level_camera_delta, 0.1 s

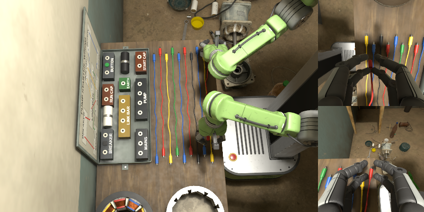R 190 1217 686, -2 71 71, 100 -1 3, 12, tips 18 -14 147, 18 14 147, -18 14 147, -18 -14 147. L 158 1193 296, 0 99 -14, -100 0 -2, 13, tips 18 15 147, 18 -14 147, -18 -8 145, -18 9 146. Base. Camera 1274, -2 94 33, 100 2 0

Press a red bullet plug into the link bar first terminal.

R499506498500507500501i500501500m500501500r500499500 L500500500500500500499t500500500i500500499m500522487r500486495
